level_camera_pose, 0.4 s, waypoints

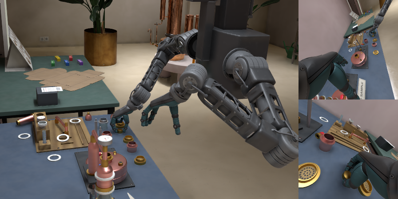R -111 844 1800, 0 100 0, -100 0 1, 26, tips 15 26 125, 24 67 126, 6 68 126, -10 40 66. L 71 518 1149, 0 100 0, 82 0 -58, 96, tips 15 12 123, 21 -106 124, 4 -106 125, -13 -107 122. Base. Camera 851, 2 35 94, 100 -5 0
R472711700500600500400500501026t500500500i500500500m500500500r500500500 L518630537500600500582500442096t500500500i500500500m500500500r500500500 B500500500

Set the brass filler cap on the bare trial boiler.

R472711700500600500400500501008t500510498i500494499m500494499r500501499
